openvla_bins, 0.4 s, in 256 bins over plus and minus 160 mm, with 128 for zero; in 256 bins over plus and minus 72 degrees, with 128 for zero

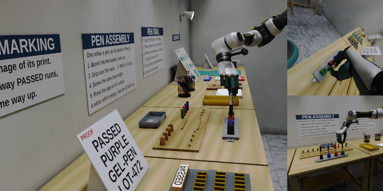R 380 -11 1292, 5 98 19, 3 19 -98, 14, tips 15 32 124, 23 61 125, 7 62 125, -10 40 66, -21 39 59. Base. Camera 394, -5 -98 -20

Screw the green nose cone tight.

128 128 128 128 129 128 15 128 132 128 128 125 128 128 124 128 128 128 128 128 128 128 128 128 128
